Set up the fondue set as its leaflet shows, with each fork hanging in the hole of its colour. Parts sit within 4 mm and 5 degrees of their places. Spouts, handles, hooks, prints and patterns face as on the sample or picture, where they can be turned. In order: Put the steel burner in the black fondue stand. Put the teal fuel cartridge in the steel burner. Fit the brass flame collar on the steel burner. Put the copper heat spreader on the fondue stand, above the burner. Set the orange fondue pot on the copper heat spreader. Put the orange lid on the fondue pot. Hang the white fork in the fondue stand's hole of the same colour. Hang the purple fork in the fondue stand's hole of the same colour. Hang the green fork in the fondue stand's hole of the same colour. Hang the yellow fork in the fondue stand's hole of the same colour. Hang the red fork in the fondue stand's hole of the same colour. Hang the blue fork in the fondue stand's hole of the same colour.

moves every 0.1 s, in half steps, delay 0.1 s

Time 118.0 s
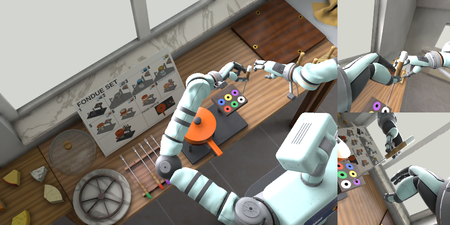C564 R573814437472589535421458545038t512514604i518564605m503565606e677778426 L556803426587548490482512402002t512471605i513450606m505463554e486819348

hold
L498498498
hold
L499498496
hold
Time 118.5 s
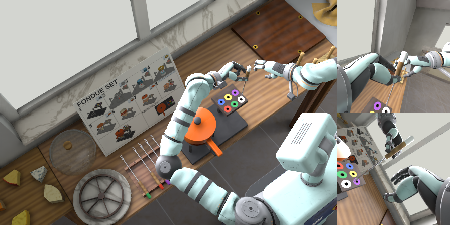C564 R573814437472589535421458545038t512514604i518564605m503565606e677778426 L556803427587548490482512402002t512471605i513450606m505463554e486819348

hold
L500502490e495498493
L500506484
L500506486
L501504492
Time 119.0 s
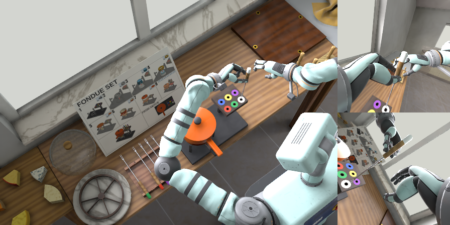C564 R573814437472589535421458545038t512514604i518564605m503565606e677778426 L556804425587548490482513402002t512471605i513450606m505463554e485819346

L502506498
L502508498
L502504498
hold
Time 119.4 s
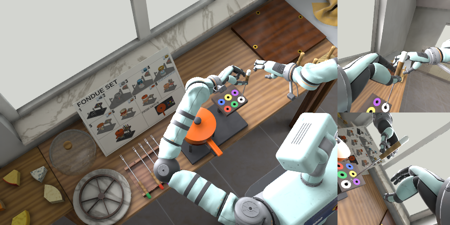C564 R573814437472589535421458545038t512514604i518564605m503565606e677778426 L556806425587548490482512402002t512471605i513450606m505463554e484820346

hold
L500510500498500500500
L501524504494500501500
L501540506494500501500
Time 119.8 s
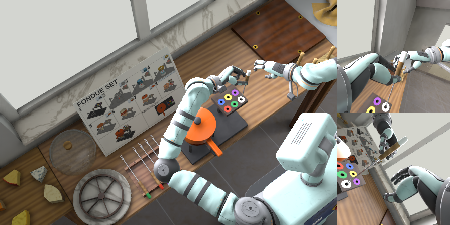C564 R573814437472589535421458545038t512514604i518564605m503565606e677778426 L556808425587548490482511402002t512471605i513450606m505463554e485822346

L501556504496500501500
L502566502
L502570498
L499574496
